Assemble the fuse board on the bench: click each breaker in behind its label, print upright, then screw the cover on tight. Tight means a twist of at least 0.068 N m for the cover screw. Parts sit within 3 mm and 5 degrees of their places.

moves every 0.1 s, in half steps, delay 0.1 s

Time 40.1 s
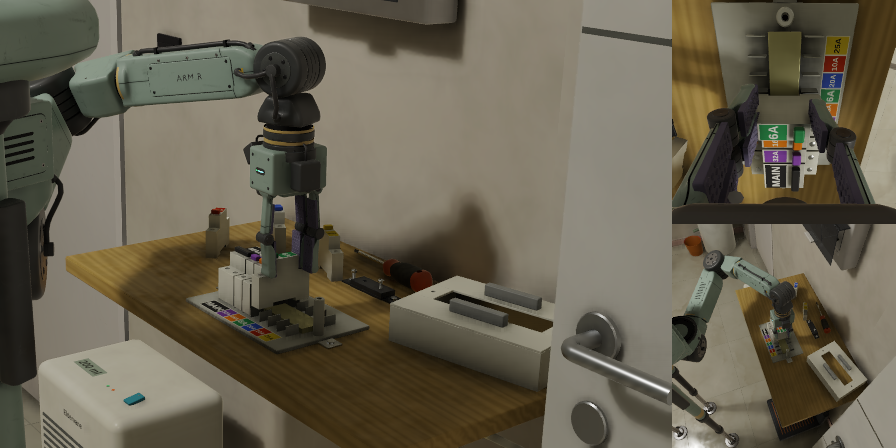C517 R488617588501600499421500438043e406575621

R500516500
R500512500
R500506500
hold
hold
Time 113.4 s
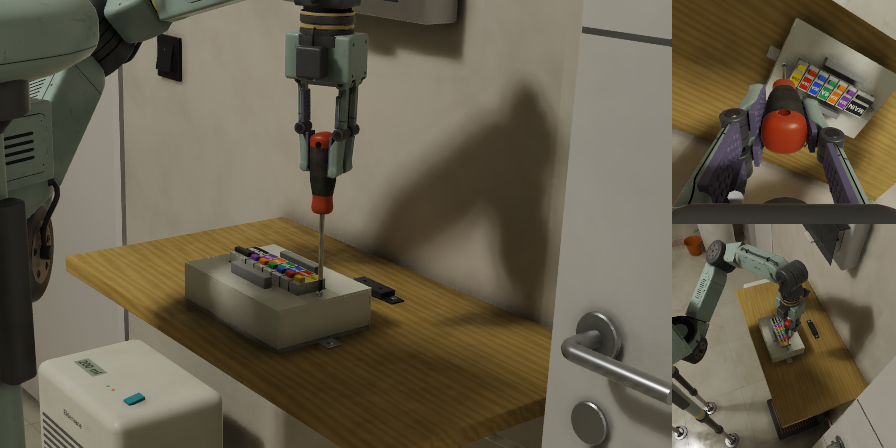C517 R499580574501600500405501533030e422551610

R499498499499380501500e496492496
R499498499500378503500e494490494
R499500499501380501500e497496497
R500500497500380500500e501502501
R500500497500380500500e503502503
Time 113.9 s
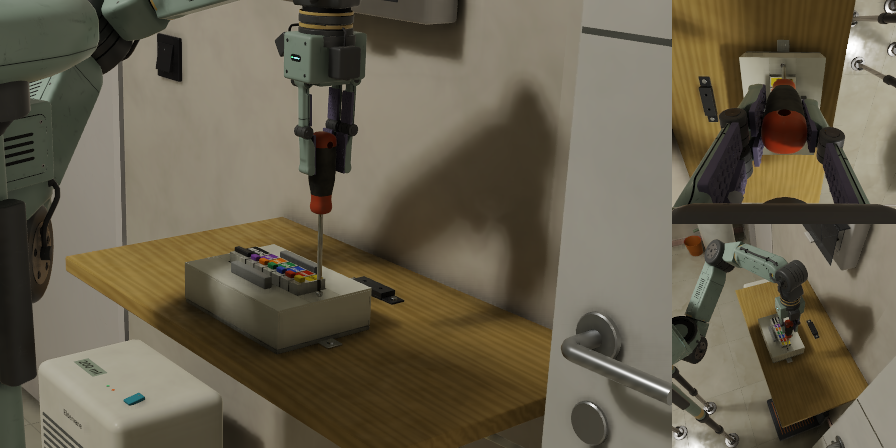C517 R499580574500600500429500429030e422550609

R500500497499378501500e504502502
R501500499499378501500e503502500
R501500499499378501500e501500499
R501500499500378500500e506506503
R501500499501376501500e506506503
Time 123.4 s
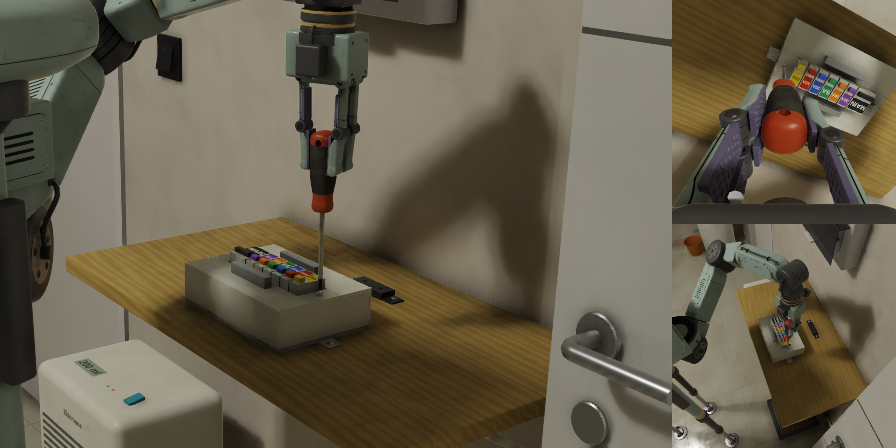C517 R499580574500600499407501537030e422551610

R499498499501380501500e501502501
R499498499500378500500e500500500
R499500499499378501500e499498499
R499500499499380501500e500500500
R500500497500380503500e503500500
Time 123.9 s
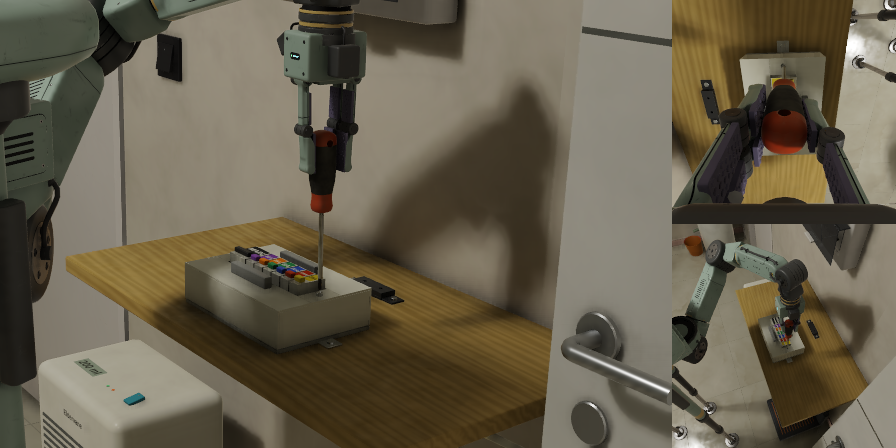C517 R499580574500600499426499432030e422551610

R500500497501378501500e503502500
R500500497501380501500e503502500
R501500499500380500500e503504503
R501500499499380501500e501500501
R501500499499378501500e501498499
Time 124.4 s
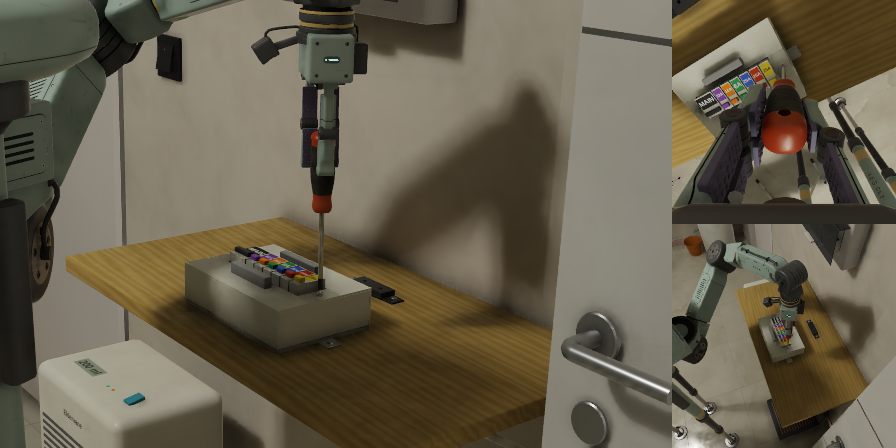C517 R499580574500600499529499404030e423551610

R503498500500380500500e501498499
R503500500500382500500e504502502
R501508499500404500500e503504503
R501516499500426500500e501508504
R500512500500458500500e501508504
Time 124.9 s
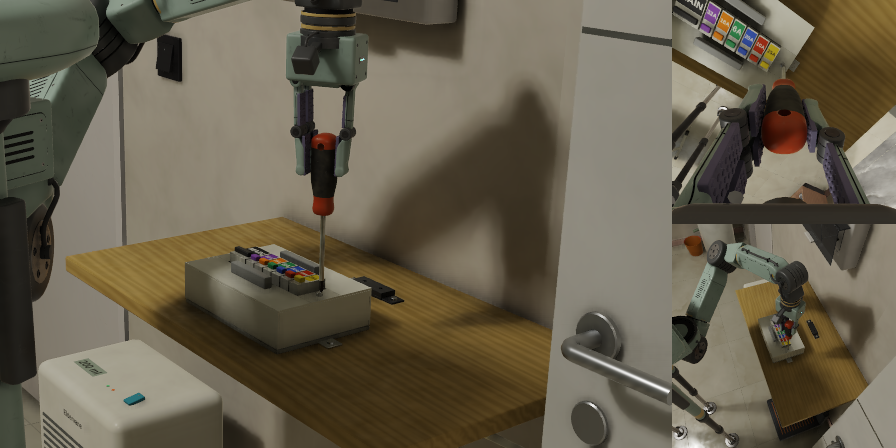C517 R500581573500600499596499473030e423551610

R501510501
R501510501499498501500
hold
R500510500500510500500
R500510500500550500500
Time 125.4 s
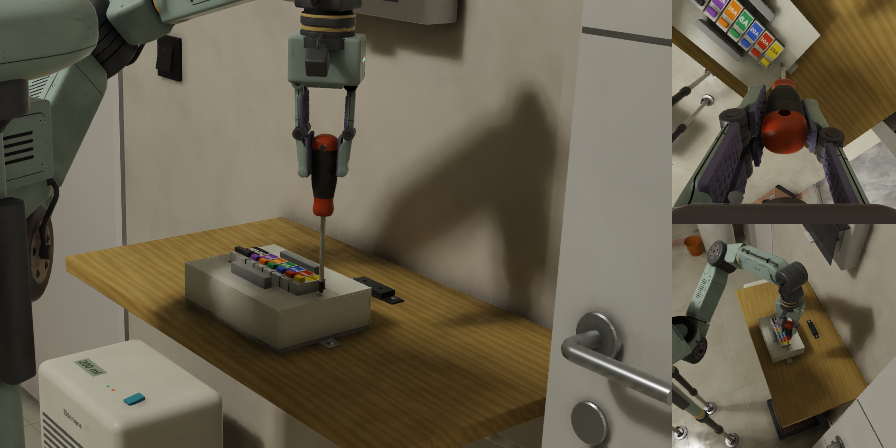C517 R500581573501600500599499485030e423552610

R499510501500592500500
R499508501499616501500e529546519
R499508501499622501500e517530512
R499508501500622500500e506514506
R499508501500622500500e497504503
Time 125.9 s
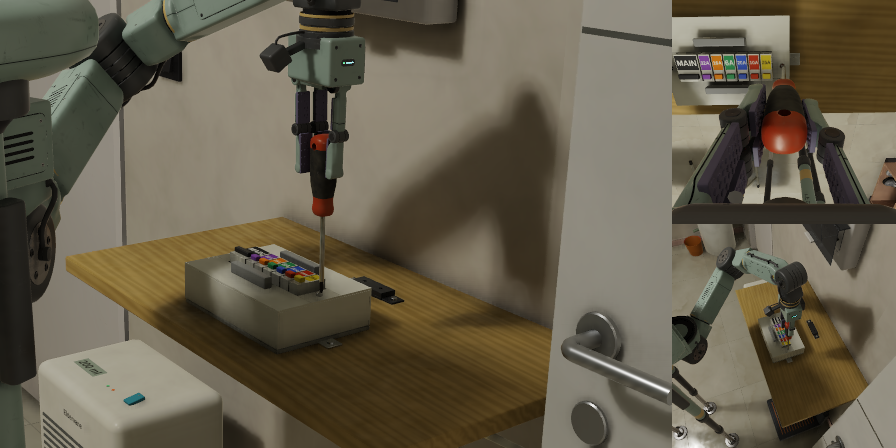C517 R499581573501600500551499414030e429560614

R500510503500622500500e492496500
R500510503500622500500e499504501
R500510503501622501500e503508503
R500510503501622501500e501504501
R498510504500620500500e499502501
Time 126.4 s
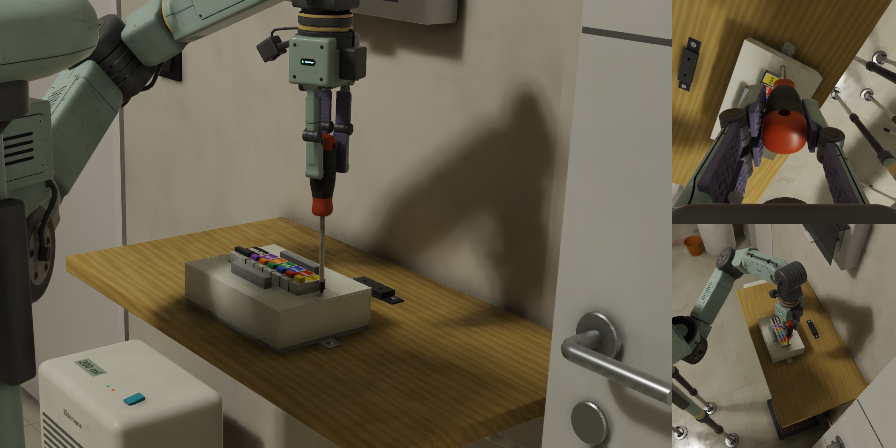C517 R499581574501600499447500415030e428560614

R500510506500622500500e496500501
R501510504501624501500e497498500
R503510503501620501500e504504502
R501510501503620500500e504506502
R501510501503622500500e499498499
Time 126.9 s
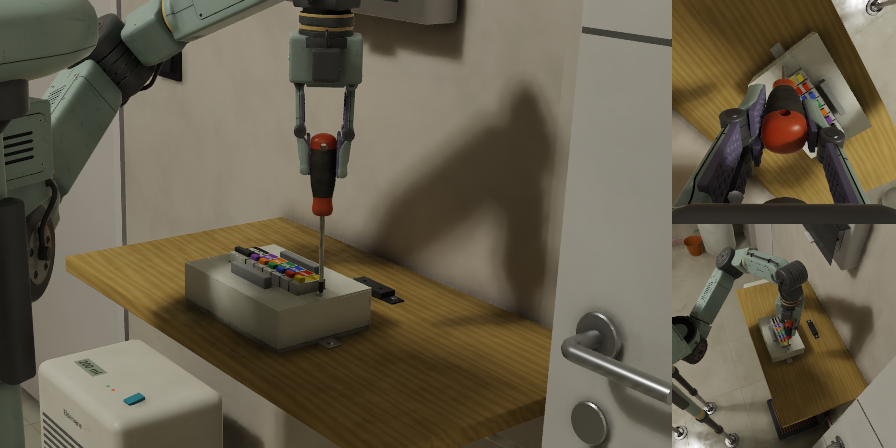C517 R499581574501600499400501508030e428560614

R503510503501620501500e500502500
R503510503500622500500e501504501
R501510501500622500500e503506503
R503510500501622499500e501502501
R501510499501622499500e514518506
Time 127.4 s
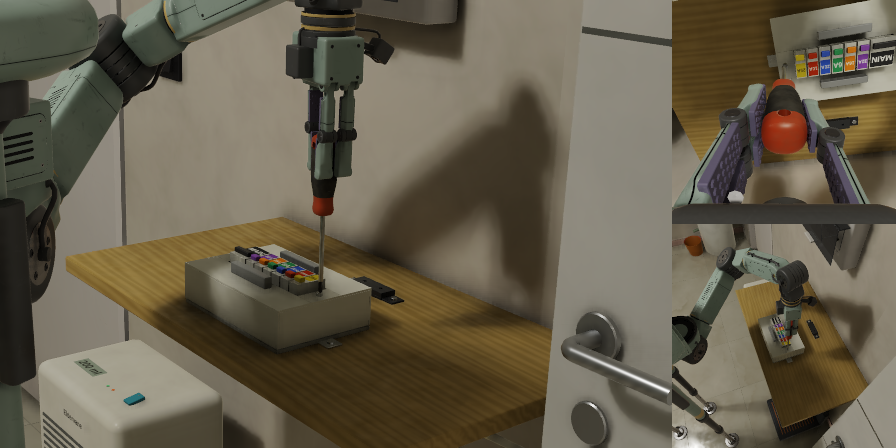C517 R500581574501600499462501592030e429560614

R503510500500612500500e518526507
R501502501500564500500e510510502
R501494501500504500500
R499492501500444500500e478466488
R499494501501402501500e464450482
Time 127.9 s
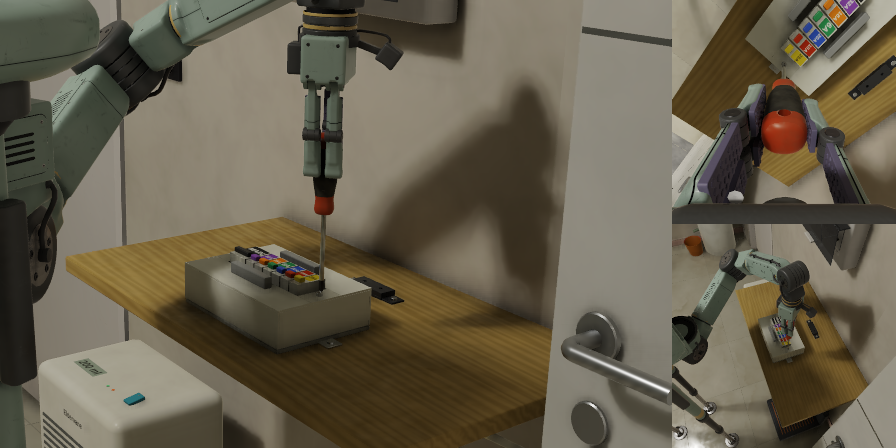C517 R500580574500600499511501599030e431562614

R499498501501382501500
R499500501500380500500
R497500500500378500500e478474488
R497500500500380500500e493494498
R497500500500380500500e500504503
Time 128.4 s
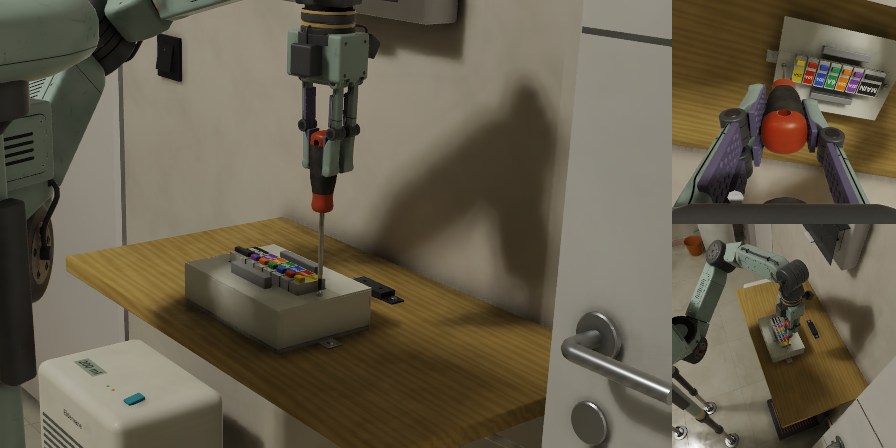C517 R499580574500600500417500556030e423551610

R497500500499380501500e500504503
R499500499499378501500e500502500
R499500499501378501500e499498499
R499500499501378501500e499498499
R499498499500380500500e500500500
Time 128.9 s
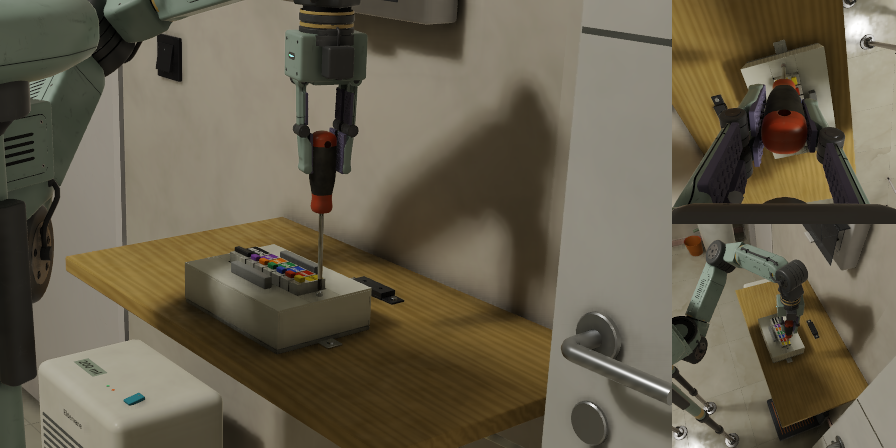C517 R499580574500600500413500450030e422551610

R500500497499380501500e501502501
R500500497499380501500e504502502
R501500499500380500500e504502502
R501500499501380501500e503502500
R501500499499378501500e503500500
